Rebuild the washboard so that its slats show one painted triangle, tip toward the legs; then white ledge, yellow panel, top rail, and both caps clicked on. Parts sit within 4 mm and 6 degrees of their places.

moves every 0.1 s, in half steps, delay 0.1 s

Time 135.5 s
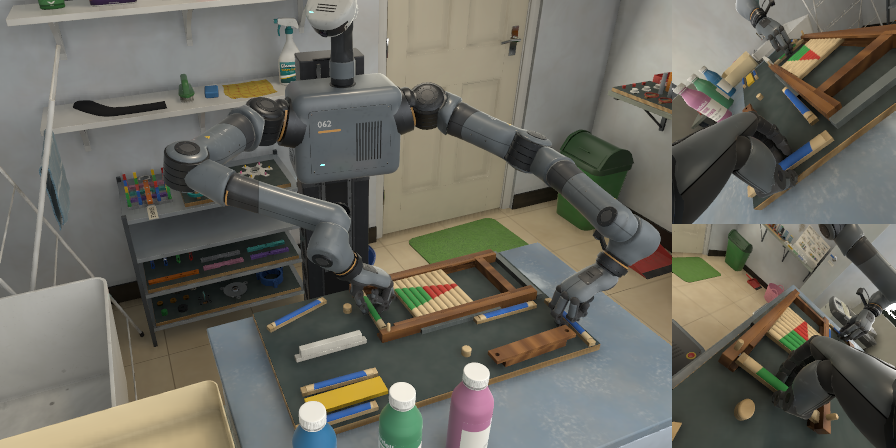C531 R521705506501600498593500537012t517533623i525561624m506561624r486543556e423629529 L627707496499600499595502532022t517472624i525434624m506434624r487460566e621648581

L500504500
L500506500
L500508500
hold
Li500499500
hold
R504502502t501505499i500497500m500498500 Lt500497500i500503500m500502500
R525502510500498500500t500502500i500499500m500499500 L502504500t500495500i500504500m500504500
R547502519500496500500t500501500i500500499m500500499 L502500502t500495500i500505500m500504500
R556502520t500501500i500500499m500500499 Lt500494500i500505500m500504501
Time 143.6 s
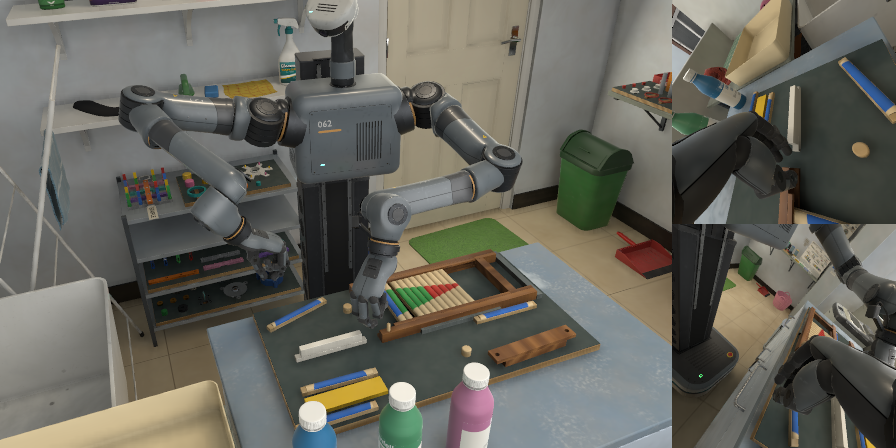C531 R464689517501600500593499538004t517537624i524557625m506557625r487540567e390610568 L520696488520598509555482581022t517473623i525434625m506434625r487460566e597648559

L460500423483440509500
L460500423483440509500e416502472
L460502423485440511500e408496474
L460500423487440511500
L463502426489442511500
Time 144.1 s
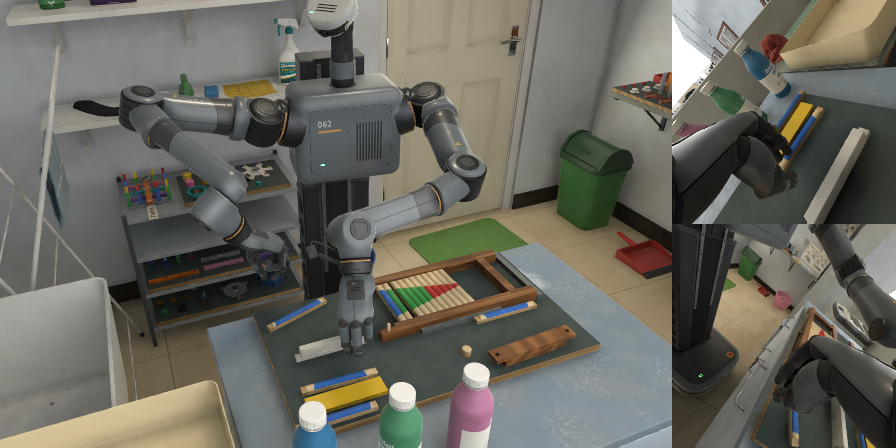C531 R464689517501600500593499538004t517537624i524557625m506557625r487540567e390611568 L508696465506600502497498600022t517473623i525434625m506434625r487460566e575649551

L470512442491456509500
L481520463492470507500e422490502
L493514482
L500502494496496502500
L502500500498498500500
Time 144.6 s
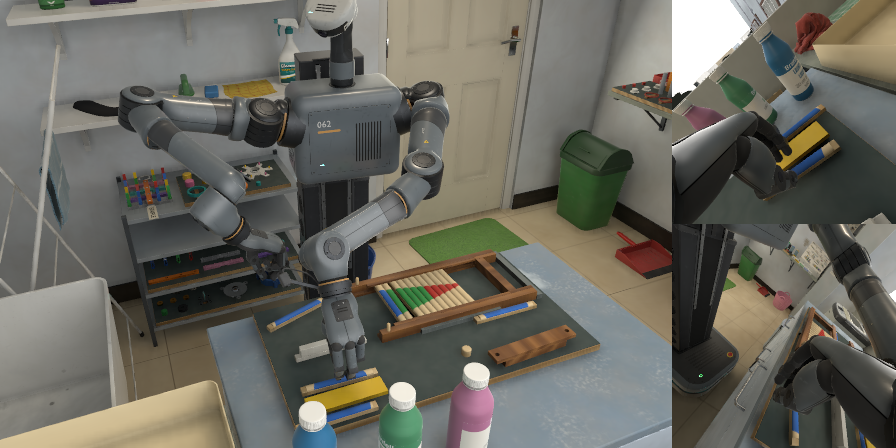C531 R463689517501600500593499538004t517537624i524557625m506557625r487540567e390611568 L502699453500600498468502595022t517473623i525434625m506434625r487460566e551647550

hold
hold
hold
hold
hold
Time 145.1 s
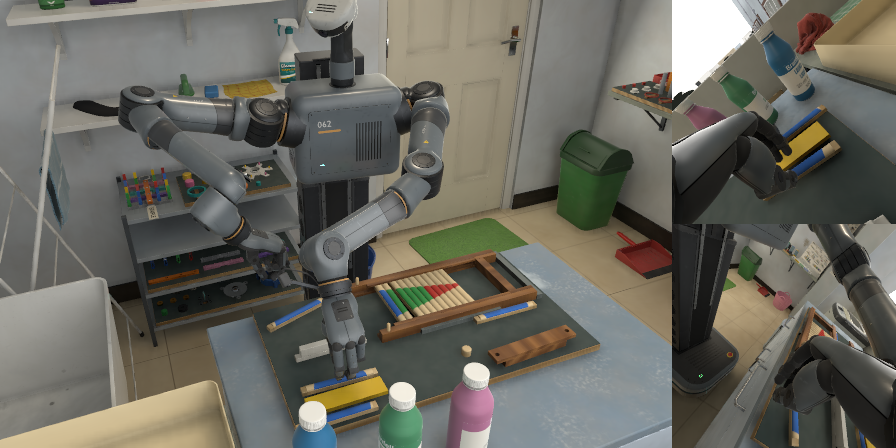C531 R464689517501600500593499538004t517537624i524557625m506557625r487540567e390611568 L503699453500600498467502594022t517473623i525434625m506434625r487460566e551647550

hold
Lt500498500i500503500m500503500
Lt500496500i499505500m500505500
Lt500496500i499506500m500505500
Lt500496500i499506500m500505500
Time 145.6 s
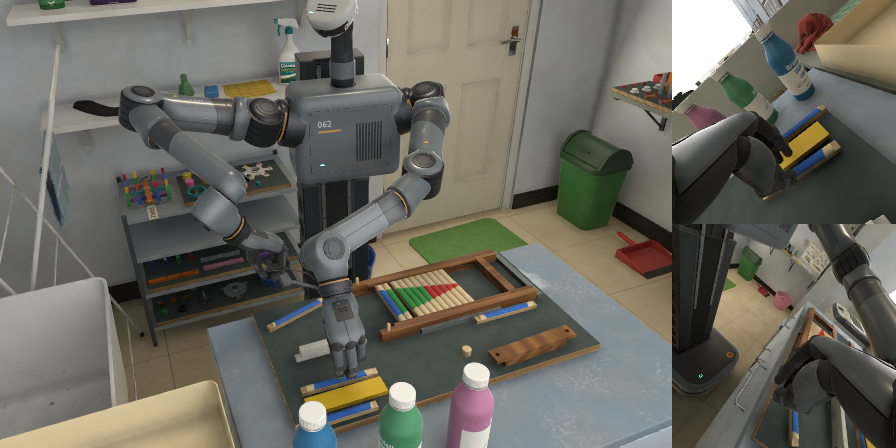C531 R464689517501600500593499538004t517537624i524557625m506557625r487540567e390611568 L503699453500600498467502594016t517470623i525438625m506438625r487460566e551647550

Lt500497501m500504500
Lt500497501m500503500
Lt500496500
Lt500496499i500502499m500502499
Li500500499m500501500
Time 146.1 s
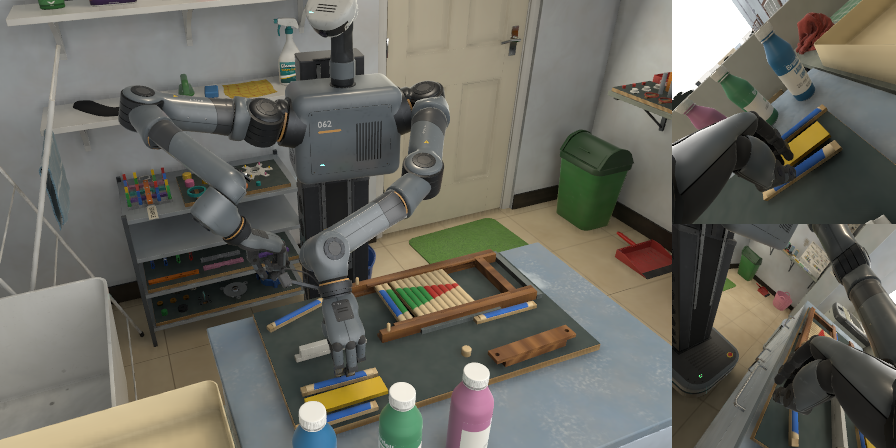C531 R464689517501600500593499538004t517537624i524557625m506557625r487540567e390611568 L503699453500600498467502594007t517466624i524443625m506443625r487460566e551647550

Lt500499500
L500502500i500499500m500499500
L498512500e498496500
L498524500i500500501e496496500
L500526500500502500500e498500500
L500524502e502500500
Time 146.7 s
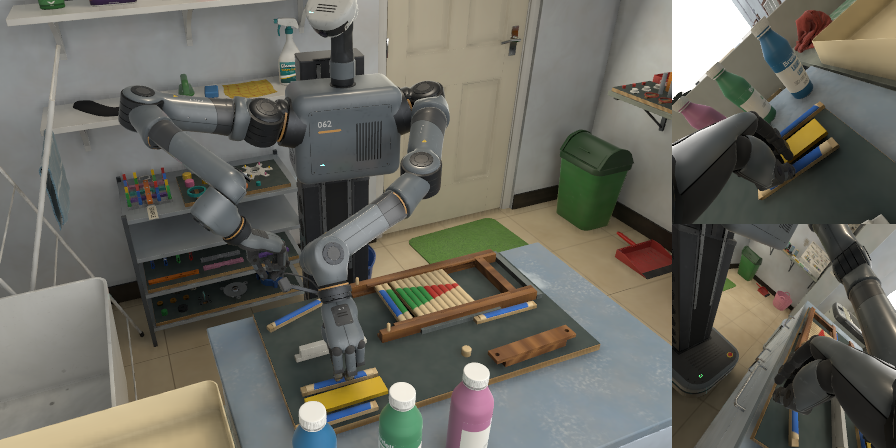C531 R464689517501600500593499538004t517537624i524557625m506557625r487540567e390611568 L502703453500600498467502594005t517464624i524443625m506443624r487460566e550647550

L497514514e516496497
L492504527e528496496
L488502533
L490502529m500501500
L493502519
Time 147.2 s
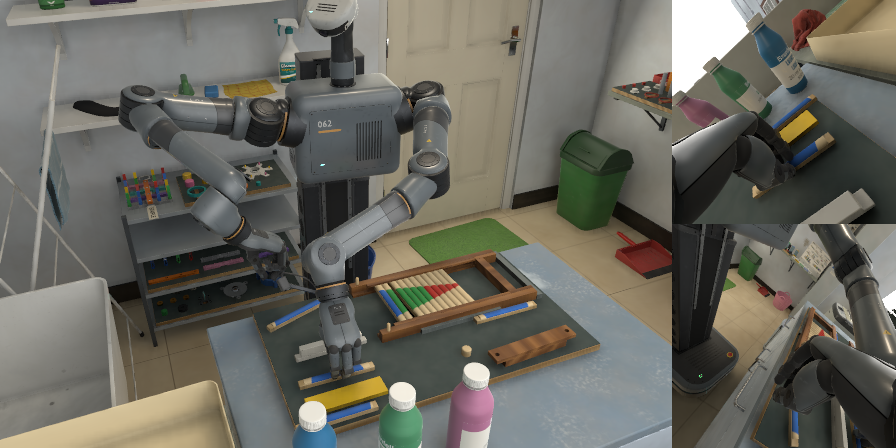C531 R464689517501600500593499538004t517537624i524557625m506557625r487540567e390610568 L501705459500600497468503595005t517464624i524443625m506442624r487460566e555646549

L498500506i500500499
L500488500504500502500
L500478498506498502500
L500482498
L500492500
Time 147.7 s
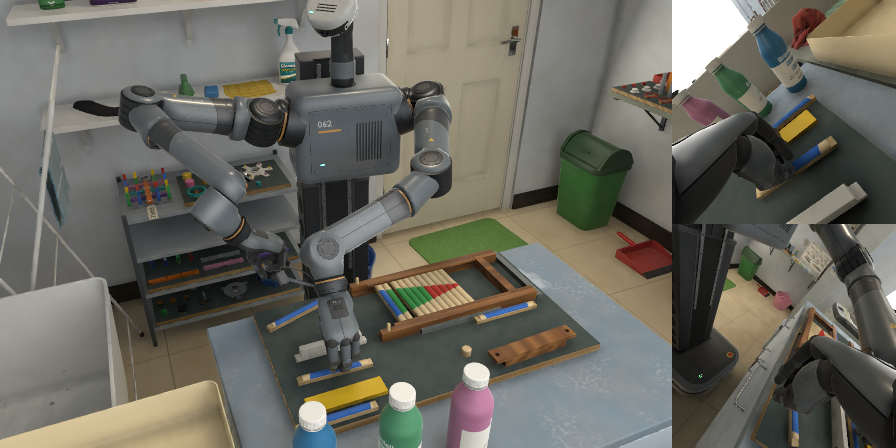C531 R464689517501600501593499538004t517537624i524557625m506557625r487540567e390611568 L500702460499600500467500594004t517464624i524443624m506443624r487460566e556645549

Li500500501
hold
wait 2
L500502500t500505500i500495500m500494500
Lt500509500i501491500m500491500
L500504500m500492500
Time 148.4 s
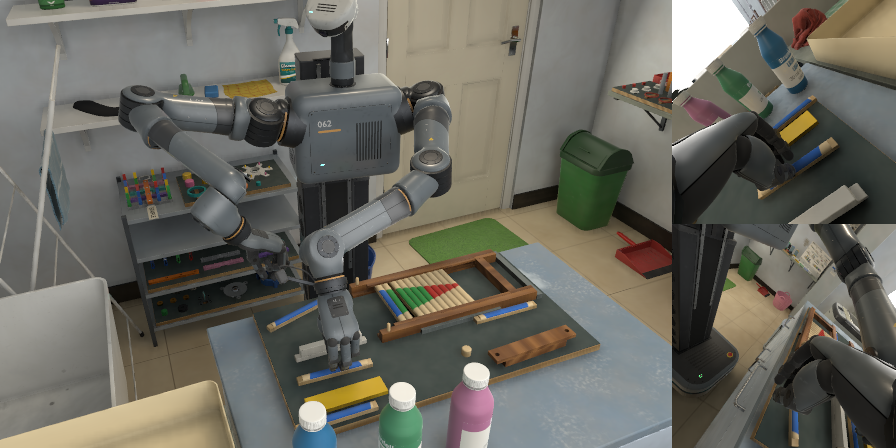C531 R464689517501600500593499538004t517537624i524557625m506557625r487540567e390610568 L500702460500600500467500594005t517464624i524443625m506443624r487460566e556645549

L500506502
L500512502500502500500
L502520500
L502524500
L500522500
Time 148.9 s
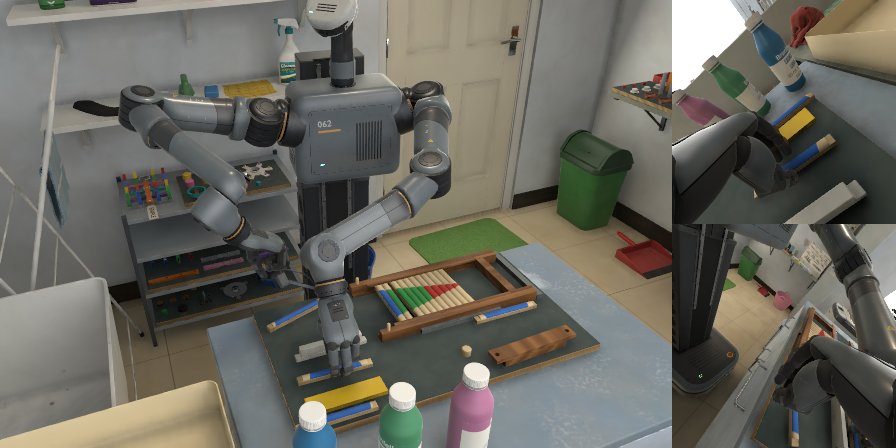C531 R464689517501600500593499538004t517537624i524557625m506557625r487540567e390610568 L500705460500600500468499595022t517472624i525434625m506434624r487460566e556646549

L500512500
L500506502
hold
hold
L500502500t500495500i499506499m500505500
L500500500
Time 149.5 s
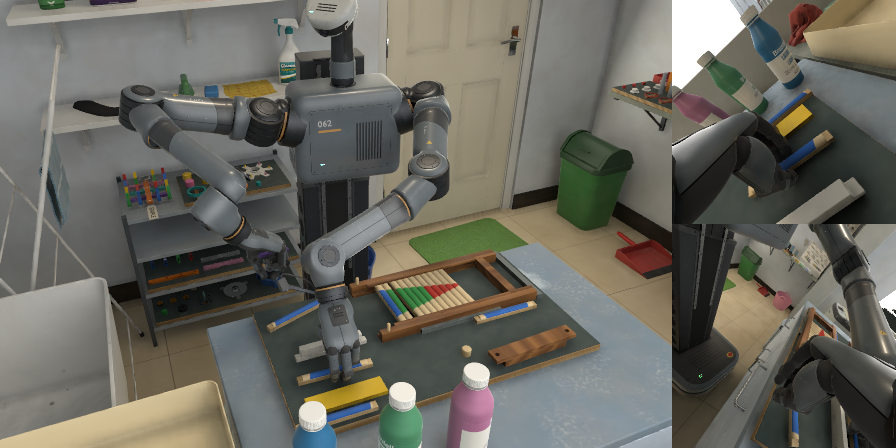C531 R464689517501600500593499538004t517537624i524557625m506557625r487540567e390610568 L500707460499600500468500595022t516472623i525434625m506434624r487460566e555648550

Lt500495500i499506500m500505500
Lt501497499i500501500m500501500
Lt501494498i500501499m500502499r500500499
Lt501492498i500502499r500500497
Li500503499
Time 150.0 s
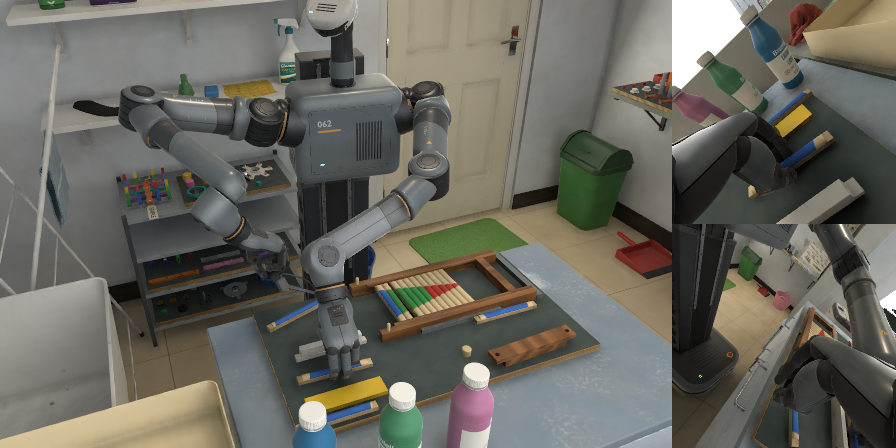C531 R464689517501600500593499538004t517537624i524557625m506557625r487540567e390611568 L500707460500600500468499595014t517469623i525439624m506439625r487460566e555648550

L500494500m500503498r500500497
L500472500i500504499r500500497
L500446500m500504499e514472493
L502422502500502500500r500500497e519460489
L505412508500508500500e531460490
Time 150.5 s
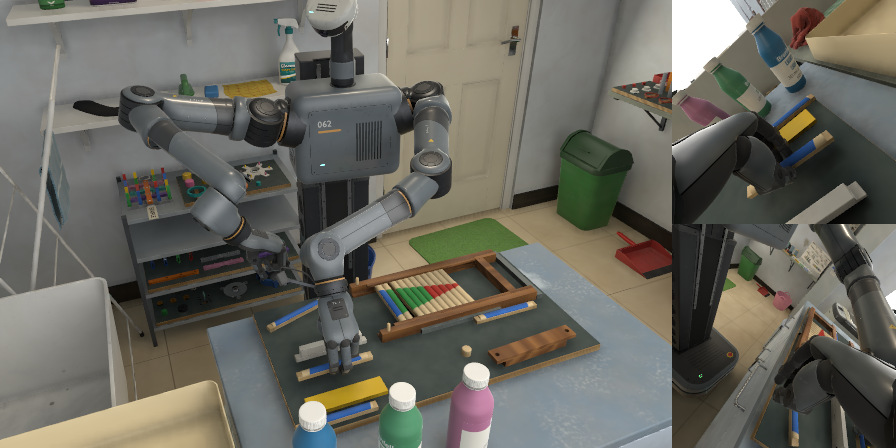C531 R464689517501600500593499538004t517537624i524557625m506557625r487540567e390611568 L500703460499600500468500595012t517468623i525439624m506439624r487460562e557645549

L514438531502532502500m500503499r500499497e578476496
L524474556504556502500e617496510
L533494570504566502500e624504521
L535500572504570504500r500499499e614504530
L533500572504570504500e601502535
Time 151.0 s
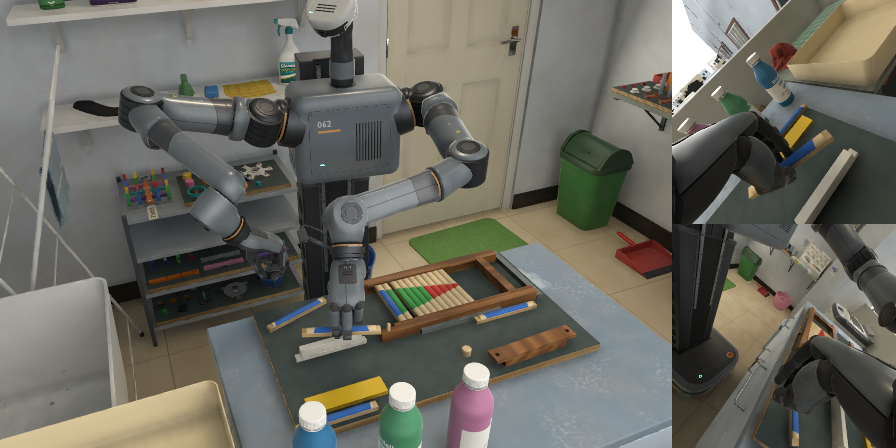C531 R464689517501600500593499538004t517537624i524557625m506557625r487540567e390611568 L504688470499600501503499600012t517468623i525439624m506439624r487459558e579640550

L531502572504570504500e589496538
L529502572506570504500e577496541
L531500572506570506500e565496540
L533502572504570506500e557492538
L533504570504570506500
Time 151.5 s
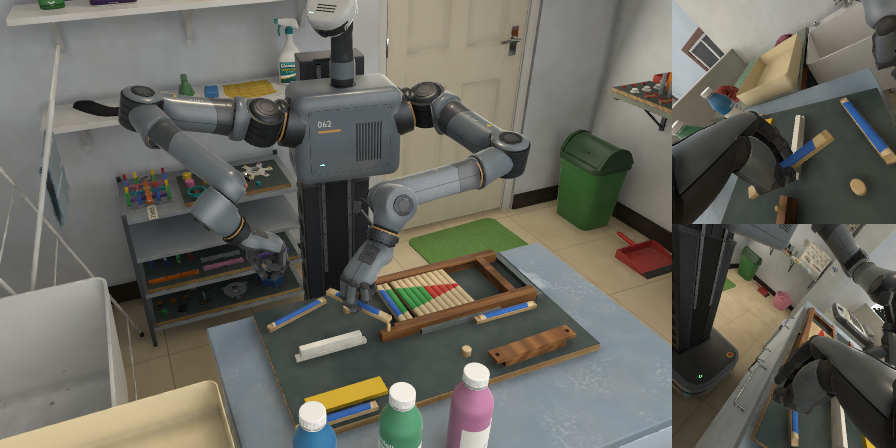C531 R464689517501600500593499538004t517537624i524557625m506557625r487540567e390611568 L512688488498600505559497581012t517468623i525439624m506439624r487458557e603639561

L528514562504564506500
L522530553502552506500
L512544531502532504500
L505548512
L500532502
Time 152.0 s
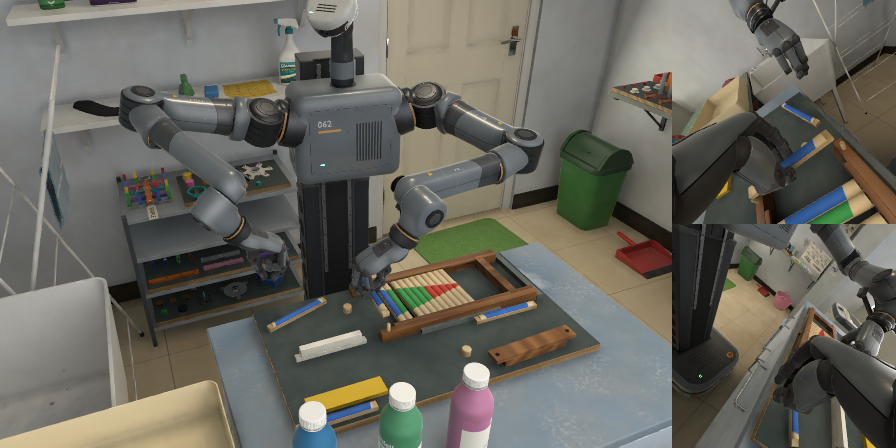C531 R464689517501600500593499538004t517537624i524557625m506557625r487540567e390611568 L519692505496600507593501537012t517468623i525439624m506439624r487458557e611642568

hold
L500502500
hold
hold
L500510500
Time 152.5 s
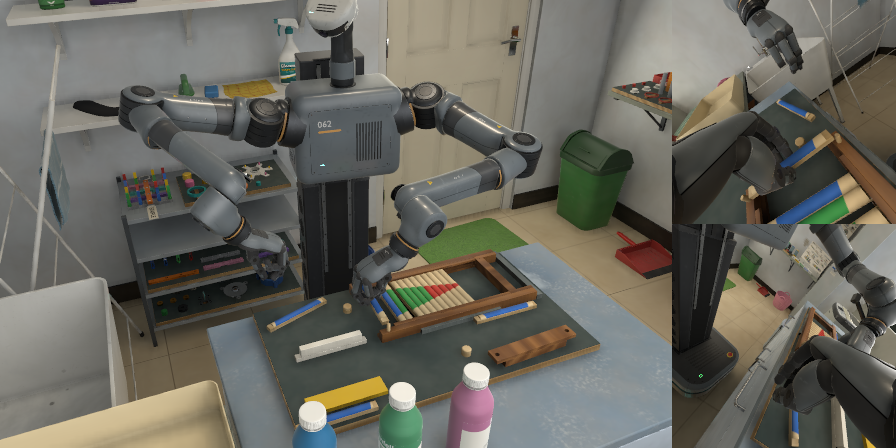C531 R464689517501600500593499538004t517537624i524557625m506557625r487540567e390611568 L520698505496600508594501535012t517468623i525439624m506439624r487458557e611643568

L502520500500502500500
L502520498
L502516496498500500500
L502516496494500498500
L502518500492500497500
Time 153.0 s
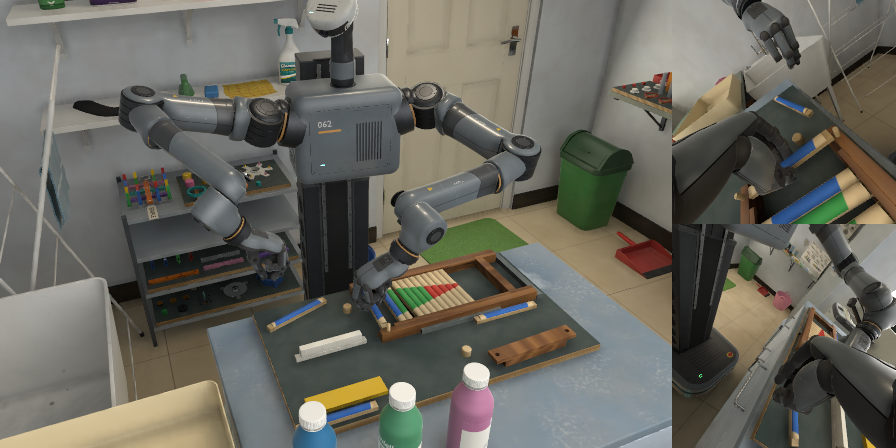C531 R464689517501600500593499538004t517537624i524557625m506557625r487540567e390611568 L520701505496600508594501534012t517468623i525439624m506439624r487458557e610645568

L500518504490500495500
L498516506490500495500
L498508504494500498500
Lt499493498r500499499
L500504502500500500500
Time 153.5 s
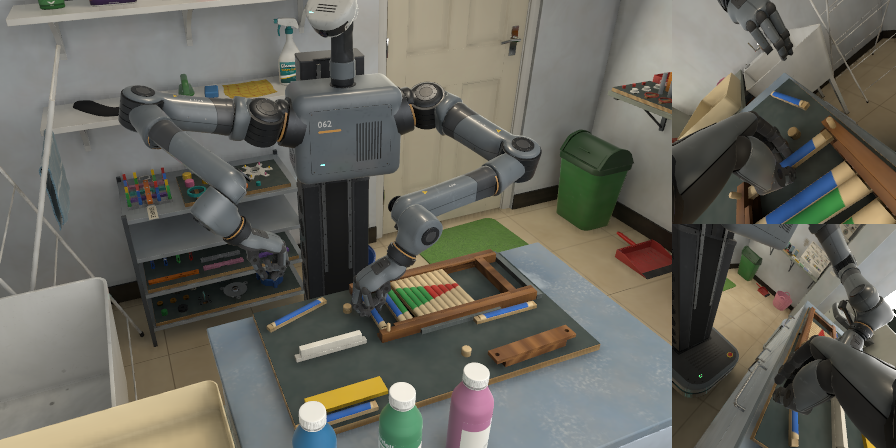C531 R464689517501600500593499538004t517537624i524557625m506557625r487540567e390611568 L520705505500600500594500534012t517468623i525439624m506439624r487458557e611647569

hold
hold
L498500500503500492500t500497499i500502499m500501499e491484487
L498498500507498483500t501500500i500501500m500501500
L496494498510498475500t500501500i500499500m500499500
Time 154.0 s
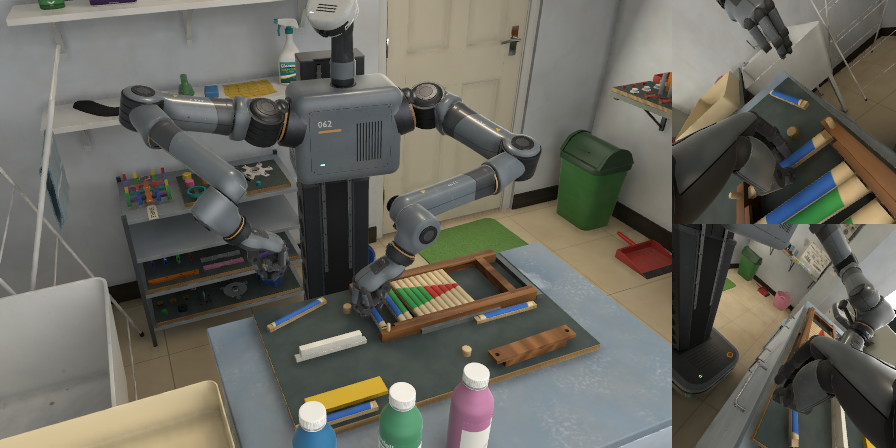C531 R464689517501600500593499538004t517537624i524557625m506557625r487540567e390611568 L520705505504600501594496535013t516468623i525439624m506439624r486457556e610645568

L494490498512498471500t500501500i500498500m500498500
L494490498514498467500t500502500i500497500m500497500
L500490502512498469500t500503500i500497500m500497500
L527492512507500479500m500497500r500502504
L558496522503500492500i500498500r500501505
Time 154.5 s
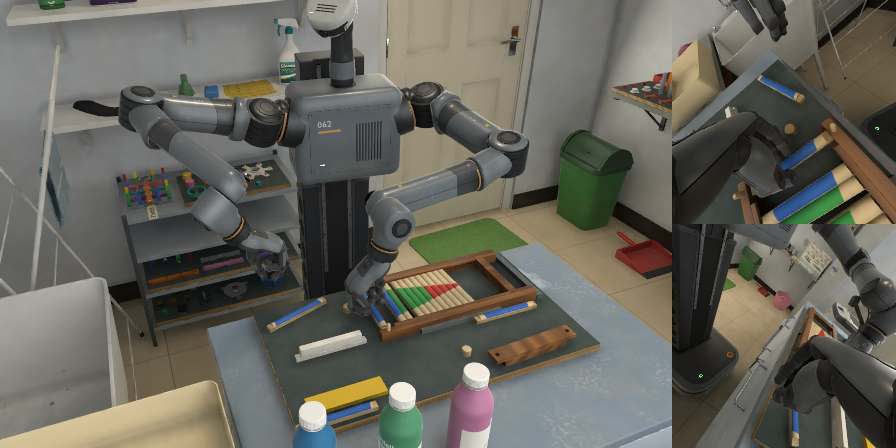C531 R464689517501600500593499538004t517537624i524557625m506557625r487540567e390611568 L520704506528595512589470534019t516471624i525436624m506436624r486457556e600639559

L574498529502500498500r500501505
R508498501500502500500 L574498529t501500500r500501504
R530500498500510500500 L562500524
R556504492498520500500 L547496519i500501500e532488530
R584504490500528500500 L527472510e517476515
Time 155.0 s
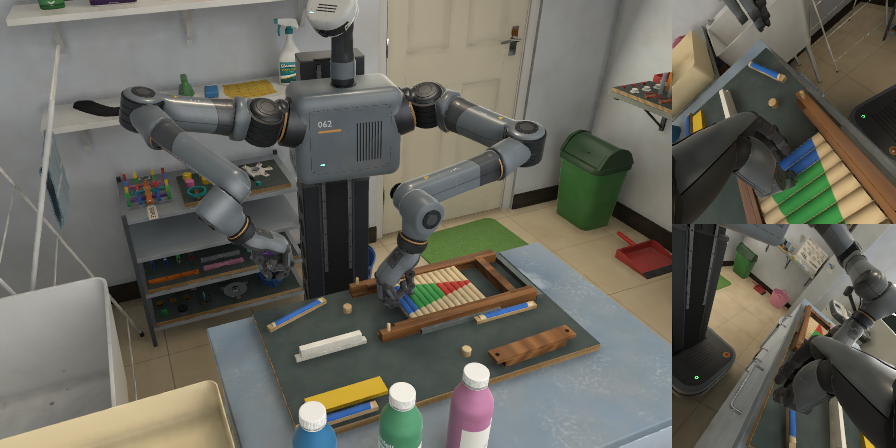C531 R468689517501600500595499533004t517537624i524557625m506557625r487540567e390611568 L539703513531594513588466534022t517472623i525434624m506434624r487459563e612636568

R601504489500534500500e517516455 L514448505m500501500
R609504488498538498500e526514446 L531438514498500504500r500500501
R611504488498538498500 L558444528499500508500r500500502
R614504492498538498500 L583466542497500510500r500500503
R614502492498538498500 L598488549497500510500
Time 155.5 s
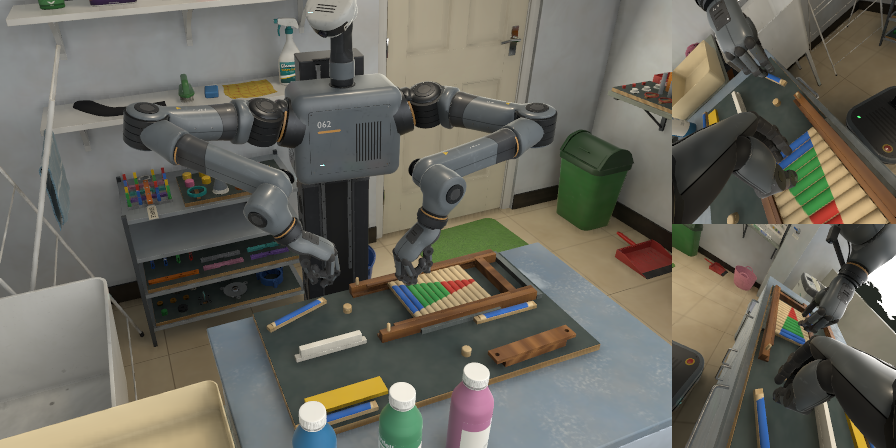C531 R495691514500600501600500500004t517536624i524557625m506557625r487540567e396615554 L549690518528595511589470534022t517472623i525434624m506434624r487459565e621629578

R612504490498538498500 L602500551497500510500
R612506490498538496500 L600500549497500512500
R612506490498538496500e575544433 L598500549497500512500
R611506488498538498500 L600500551497500512500
R611506488498538498500 L602500551497500512500
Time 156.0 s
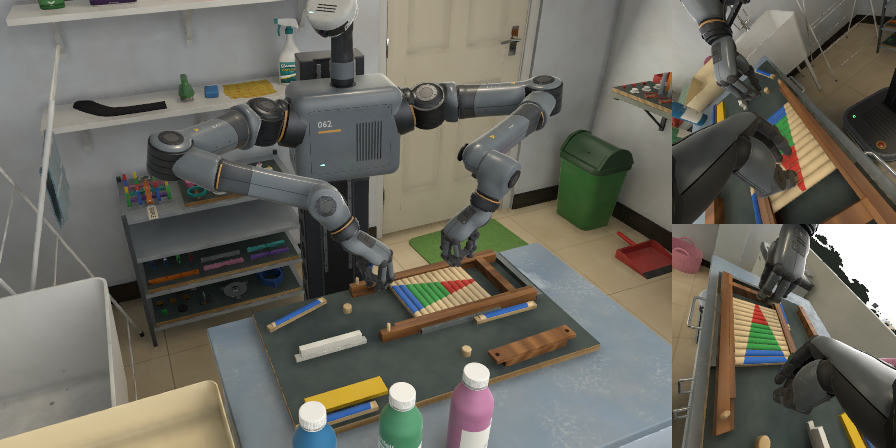C531 R526692511500600501594500465004t517536624i524557625m506557625r487540567e413625535 L576689532517598507592482535022t517472623i525434624m506434624r487459566e633622608

R611506488498540498500 L602500551497500512500
R609506488498540498500e611540460 L602500549497500512500
R609504488496538498500e620530469 L600500551497500512500
R609506488496538500500e625526481 L600500551497500512500
R612506490498538500500e630524493 L598500551497500510500
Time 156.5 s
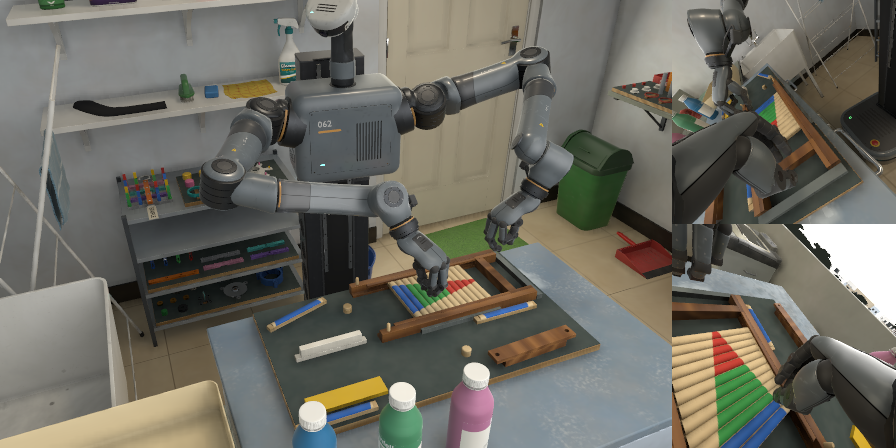C531 R556694508501600500576500435004t517536624i524557625m506557625r487540567e442636523 L603689545505600502593495536022t517472623i525434624m506434624r487459566e631610631

R614506490498538498500e633516505 L581502542497500508500
R609506488498538498500e632508517 L558502530498500506500
R609506486498538498500 L531500514500500504500
R603506487498538498500
R580514492498530498500 L500500500i500499500
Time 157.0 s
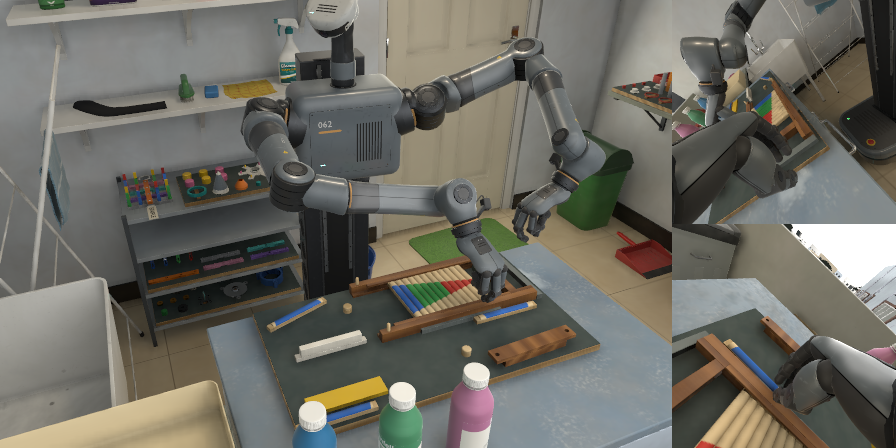C531 R584696506501600501551500414004t517536624i524557625m506557625r487540567e478640526 L619689554498600499593502536021t517472623i525434624m506434624r487459566e628606638

R554522496498520500500
R526514496496510500500
R506504498
hold
hold
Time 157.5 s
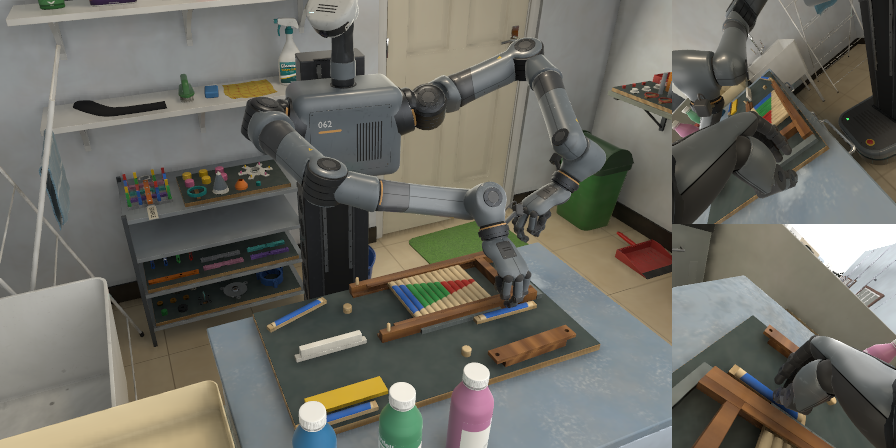C531 R597699505500600499536499407004t517536624i524557625m506557625r487540567e496642535 L619689554498600499593502536022t517472623i525434624m506434624r487459566e628606638

hold
hold
R500514498
R498526498
R498526498
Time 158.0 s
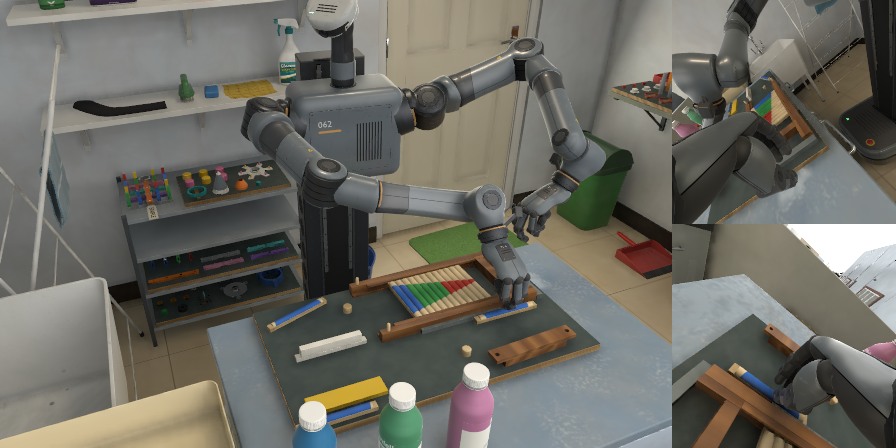C531 R596701504500600499536499407004t517536624i524557625m506557625r487540567e496643535 L619689554498600500593502536022t517472623i525434624m506434624r487459566e628606638

R500522496
R505514486e511498507
R512504471e519484511
R513502463e523480512
R514500467e523484514
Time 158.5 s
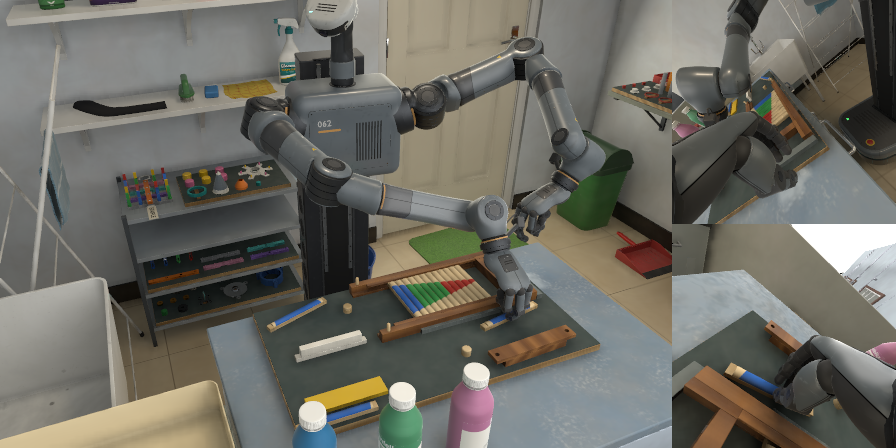C531 R598705500500600499536499407004t517537623i524557625m506557625r487540567e498644537 L619689554498600499593502536022t517472623i525434624m506434624r487459566e628606637

R507500479e513490509
R502498494e502492502
R498486502502500500500e498480494
R496478504506500500500e497468490
R498482504
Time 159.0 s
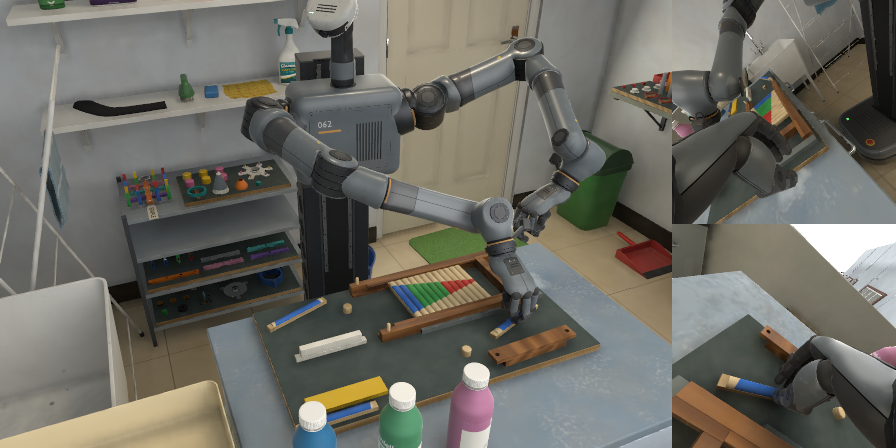C531 R599703497500600501536501407005t517536624i524557625m506557625r487540567e501639538 L619689554498600500593502536022t517472623i525434624m506434624r487459566e628606638

hold
R500498502500498502500
hold
R500500500500500500500
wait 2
R500488502500494500500t500495500i500505500m500505500
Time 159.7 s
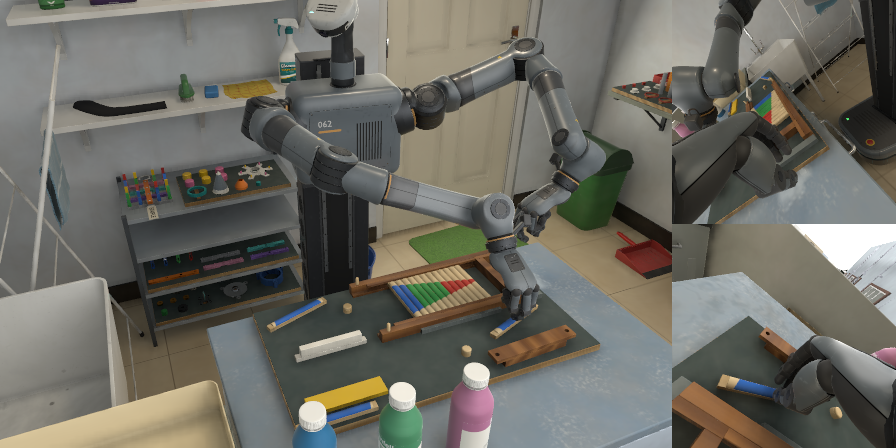C531 R599702498500600502537502407005t517536624i524557625m506557625r487540567e501636538 L619689554498600500593502536022t517472623i525434624m506434624r487459566e628606638

R500480502500486500500t500491500i501509500m500509500
R500484502500478500500
R500494504500472500500
R500500504500468500500
R500504502500470500500
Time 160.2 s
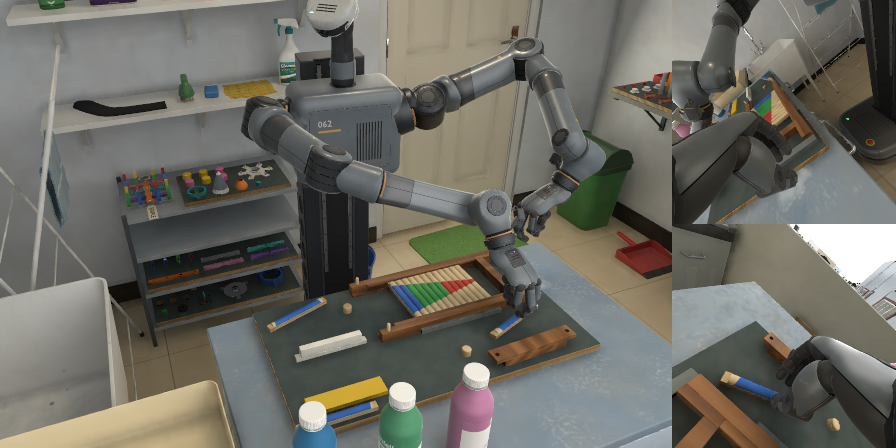C531 R599699498500600502548502412021t517528624i525566625m506565625r487540567e497635535 L619689554498600500593502536022t517472623i525434624m506434624r487459566e628606638

R502512502500476500500
R502518502500484500500
R500514502
hold
hold
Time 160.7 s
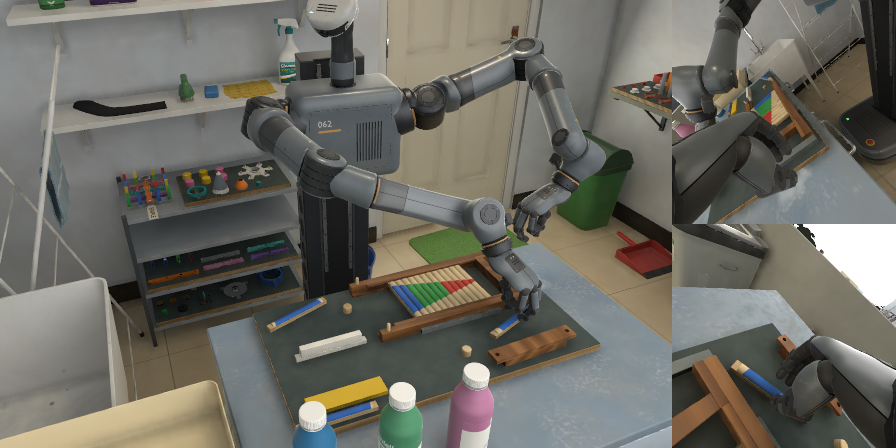C531 R600702499499600502566502425022t517527624i525566625m506566625r487540567e495637533 L619689554498600500593502536022t517472623i525434624m506434624r487459566e628606638

hold
hold
R500512500
R500526500
R500530500502500500500e504510506
R500528500
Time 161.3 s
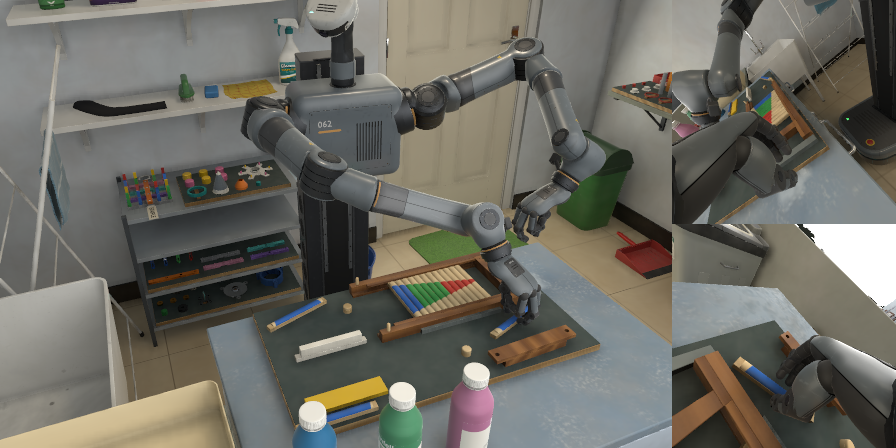C531 R600705499499600502566502425022t517527624i525566625m506566625r487540567e495638534 L619689554498600500593502536022t517472623i525434624m506434624r487459566e628606638

R500516502
hold
hold
hold
R500504500t500505500i499494500m500494500
R500500502
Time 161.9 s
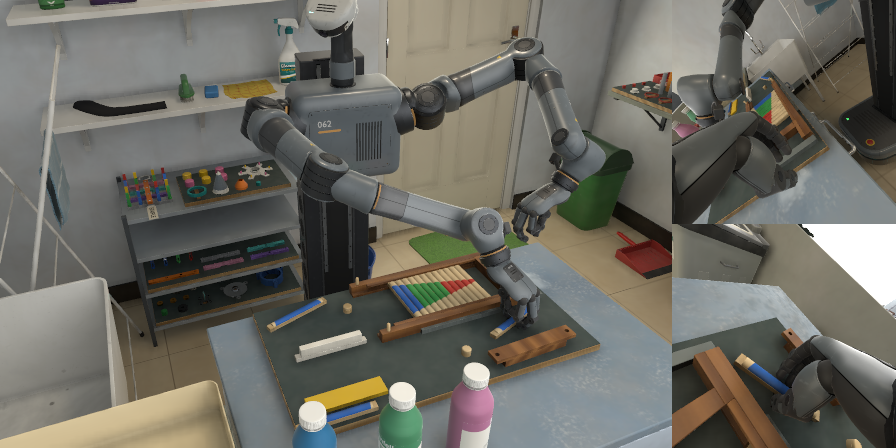C531 R600707499500600502566501425022t517527624i525566625m506566625r487540567e496639534 L619689554498600499593502536022t517472623i525434624m506434624r487459566e628606638

Rt500505500i499493500m500494500
Rt500502499i500497499m500499499
Rt501505498i500497498m500497498r500500498
Rt501508498i500497499m500496498r500500497
Ri500497499r500500497
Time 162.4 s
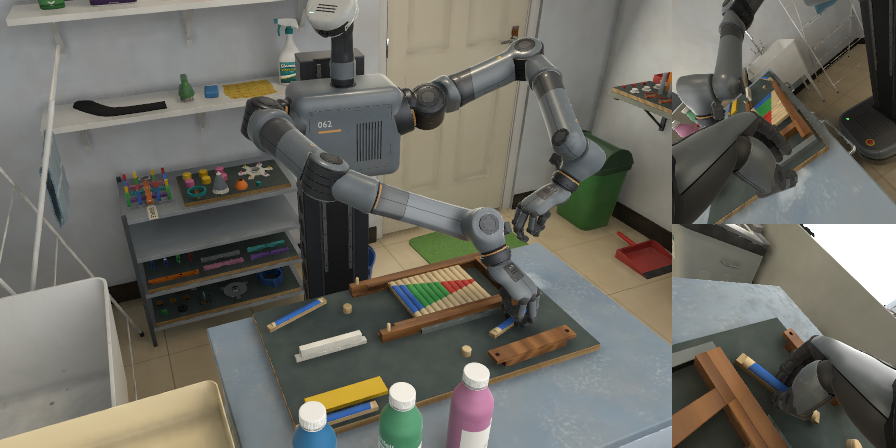C531 R600707499500600502566502425013t517532623i525561624m506561624r487540566e496639534 L619689554498600500593502536022t517472623i525434624m506434624r487459566e628606638

R500496500m500497499r500500497
R500474498i500496499r500500497
R498448498r500500497
R492426501500496500500r500500497
R480416501500492500500e466452476
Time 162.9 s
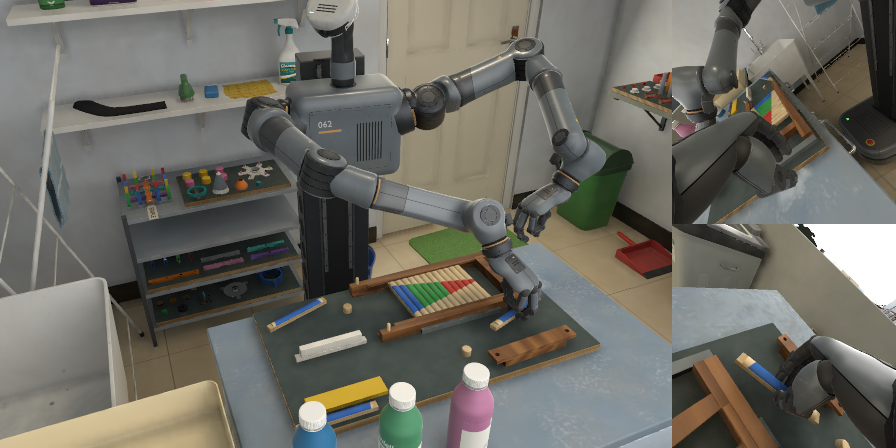C531 R600700499500600502566502425012t517532623i525561625m506561624r487540561e495636533 L619689553498600500593502536022t517472623i525434624m506434624r487459566e628606638

R448438506502478500500r500501497e431456461
R416468508504462500500e394472453 L498498500
R400488507504454500500e381484460
R394498509504452502500t500507498i500497499r500501499e386490474 Le498498500
R397502511506452502500e389494484
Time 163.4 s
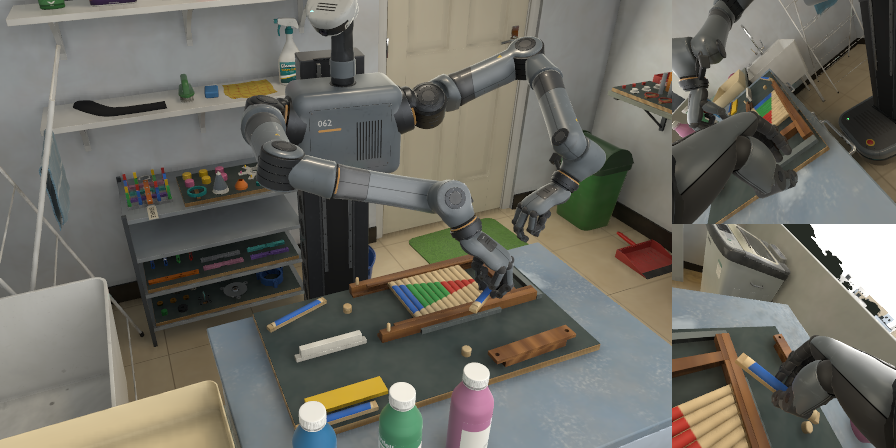C531 R584688500500600503583502444012t517532623i525561625m506561624r487541557e473627523 L619689554498600500593502536022t517472623i525434624m506434624r487459566e628605637

R399500511506452502500e397492493 Le500504502
R397500511506452500500e400492503
R397502511506452500500 Le500506502
R396498509504452500500
R396502509504452502500
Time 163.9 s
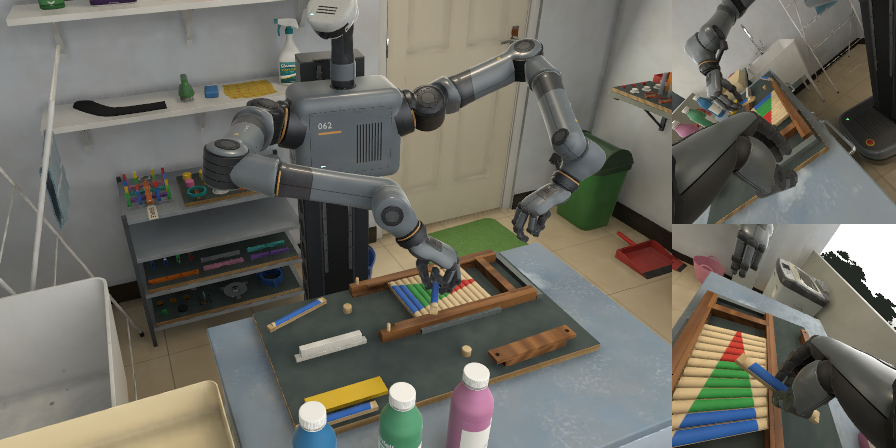C531 R553687503499600505600502491012t517532623i525561625m506561625r487542557e445625522 L619689553498600499593502536022t517472623i525434624m506434624r487459566e628607638

R397506511506454502500
R401504511508454499500
R406516509506456500500
R418532508506462500500
R448544506504476502500
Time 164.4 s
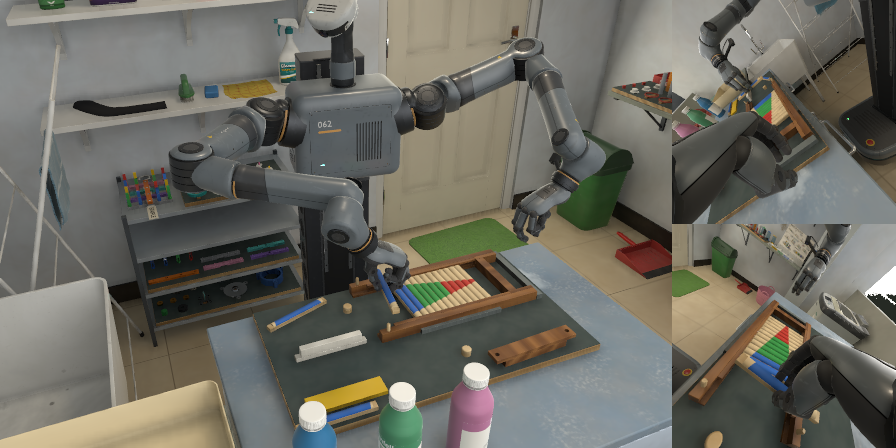C531 R526690506498600507595500532012t517532623i525561625m506561625r487542557e426629527 L619689554498600500593502536022t517472623i525434624m506434624r487459566e628606638

R478546502502490502500
R496530500
R500512502
hold
hold
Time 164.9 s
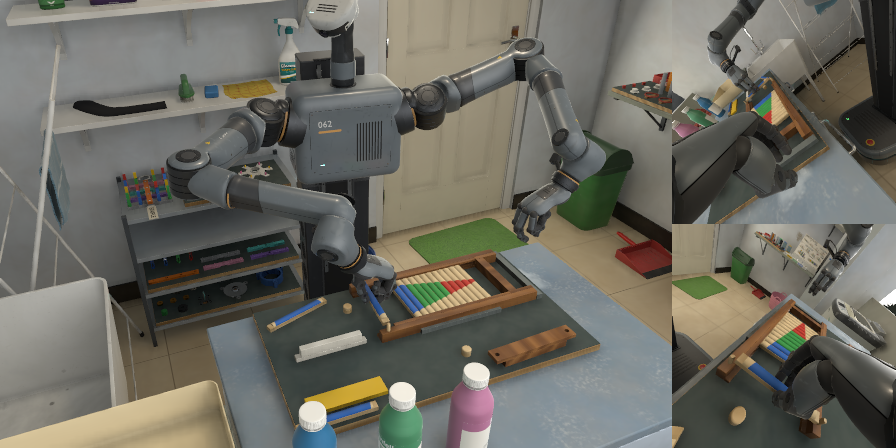C531 R522697506497600508592500539012t517532623i525561625m506561625r487542557e424633529 L619689554498600500593502536022t517472623i525434624m506434624r487459566e628606638

hold
hold
hold
R500508500500498500500
R500518500
R502520498498498498500
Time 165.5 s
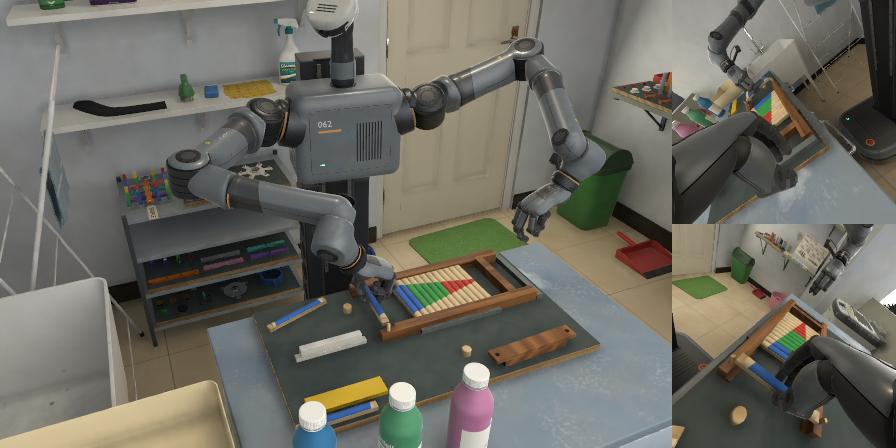C531 R522698506497600508592500540012t517532623i525561625m506561625r487542557e424634529 L619689554498600500593502536022t517472623i525434624m506434624r487459566e628606638

R502516494
R500516496496500498500
R500518500492500497500
R498518502490500497500
R498516502490500497500
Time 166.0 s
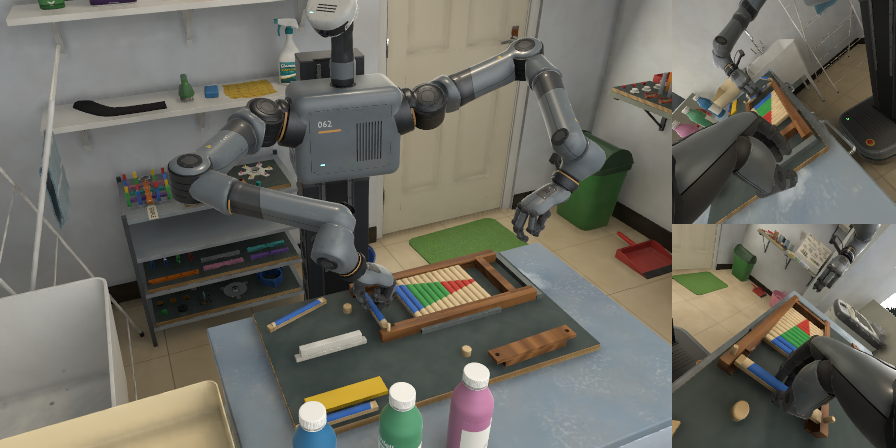C531 R522703506499600505591499541012t517533623i525562625m506561625r487542557e424636529 L619689554498600499593502536022t517472623i525434624m506434624r487459566e628606638

R498510502494500496500
hold
hold
hold
hold
